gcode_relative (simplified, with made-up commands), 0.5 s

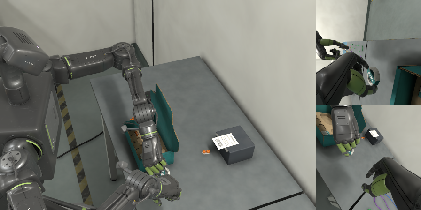R 450 -222 131, 0 0 -100, 76 65 0, 9, tips 15 30 125, 15 64 125, 6 44 74, -10 40 66, -21 39 60. L 458 -72 76, 51 -16 -85, 31 95 0, 33, tips 15 -13 124, 15 -76 126, 7 -45 64, -10 -41 58, -22 -41 52. Base. Camera 385 -915 1165, 5 74 -67, 100 -8 0

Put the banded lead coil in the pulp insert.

T1 G91 G1 X-0.1 Y0.3 Z0.1 A0.0 B0.0 C0.0 S9.7
T2 G91 G1 X-11.2 Y86.1 Z50.0 A0.2 B-0.3 C3.1 S17.7
